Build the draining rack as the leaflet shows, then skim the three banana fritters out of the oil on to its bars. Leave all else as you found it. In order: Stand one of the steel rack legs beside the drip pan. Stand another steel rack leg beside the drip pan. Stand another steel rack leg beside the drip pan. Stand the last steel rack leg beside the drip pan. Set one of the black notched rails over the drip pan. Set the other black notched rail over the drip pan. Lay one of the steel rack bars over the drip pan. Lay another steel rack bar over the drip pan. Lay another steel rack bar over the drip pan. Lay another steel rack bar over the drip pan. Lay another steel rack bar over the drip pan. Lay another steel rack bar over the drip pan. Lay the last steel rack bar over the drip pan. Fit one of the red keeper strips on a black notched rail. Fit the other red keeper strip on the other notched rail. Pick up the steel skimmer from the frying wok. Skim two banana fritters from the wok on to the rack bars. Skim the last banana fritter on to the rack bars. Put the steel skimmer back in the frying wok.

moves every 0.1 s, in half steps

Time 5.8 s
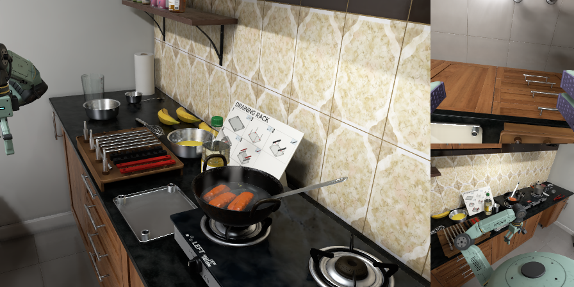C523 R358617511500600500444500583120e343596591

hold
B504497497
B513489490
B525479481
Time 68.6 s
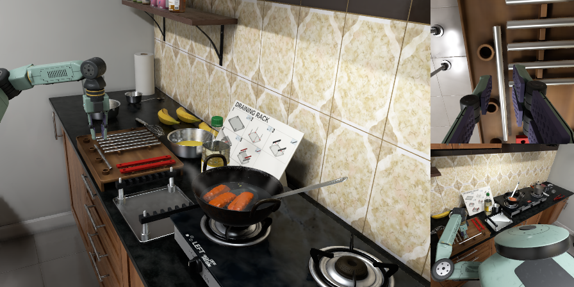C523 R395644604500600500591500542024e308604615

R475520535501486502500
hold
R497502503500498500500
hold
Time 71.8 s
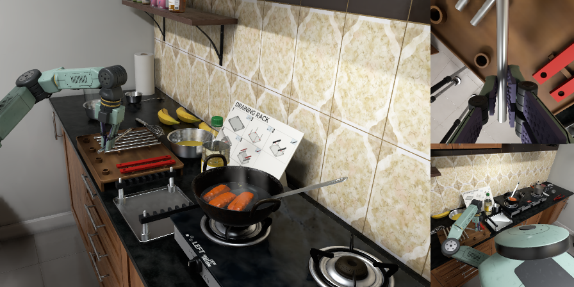C523 R410642579484598509592518465011e339603611

R532492479508564510500
R538496472510562509500
R544498470512560508500e550470463
R546498469514562508500e547468460
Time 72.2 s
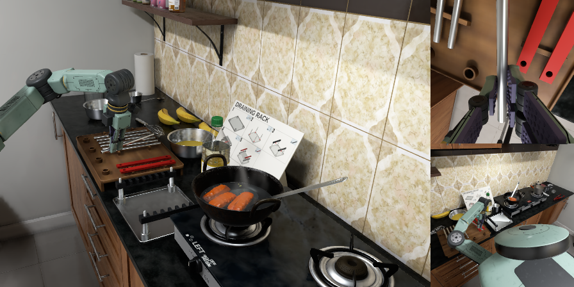C523 R418642573484596523566528431011e350600606

R548500468513562506500e546480465
R550502468510562505500e547498471
R552500467510562505500e545500472
R551500465512564504500e543502472
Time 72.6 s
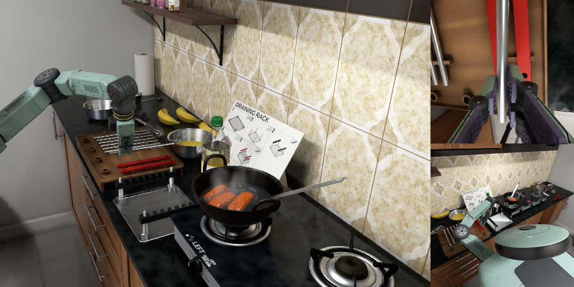C523 R428642567493593536529537412011e360598599

R553500464514562503500
R556500463513564501500
R558500462513562501500
R558500462513560499500
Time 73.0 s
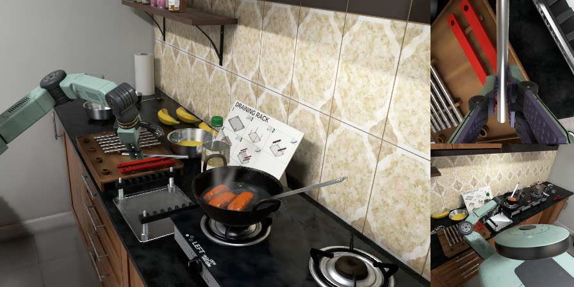C523 R440642559509589545488546412011e368598593

R561502459512562497500e526514485
R562500456513564495500e524520491
R564500456512562493500
R568500454512562491500
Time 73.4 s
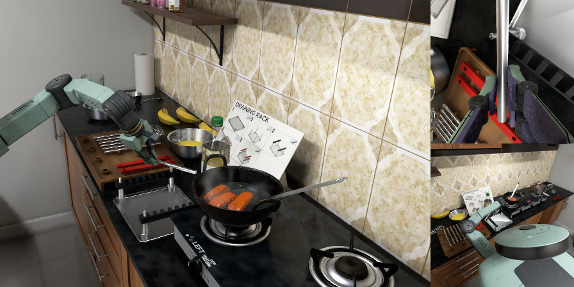C523 R453642550531584544454554429011e373601590

R568502454510562492500
R565510453510562492500
R559520458508554493500
R538534472504536494500
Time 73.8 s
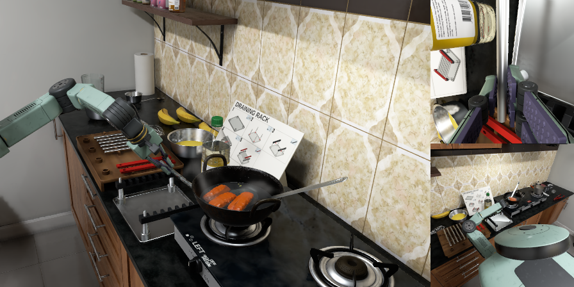C523 R466645541551580533433560457011e376604589

R520542486502520495500
R507530495
hold
R498500501498500501500
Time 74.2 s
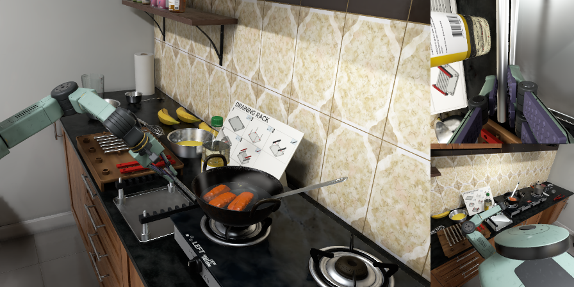C523 R467650540554579531432562461011e376607590

R499500503
hold
hold
hold
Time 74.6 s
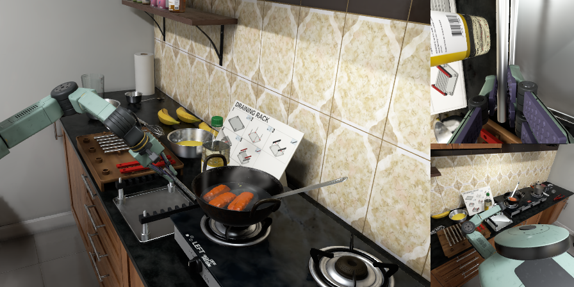C523 R467650540553579530432561460011e376607591

R500500500
R500504500502500499500
R500506500
R500508500
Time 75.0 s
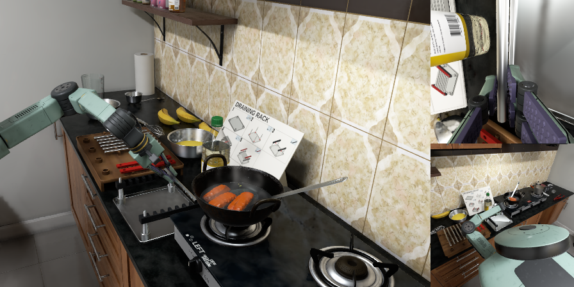C523 R467650540554578531432562461011e376607591

R500506500
R500506500
R499508498
R499510498
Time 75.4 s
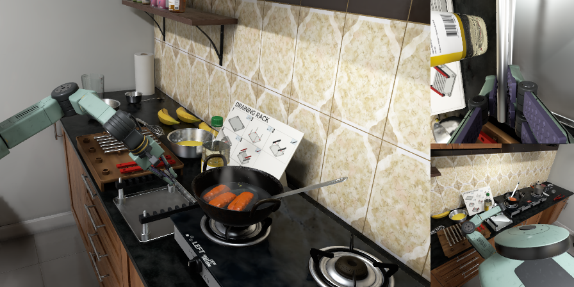C523 R467652540554579531432562461011e376608591

R500510500
R500508500
R500506500
R500504500
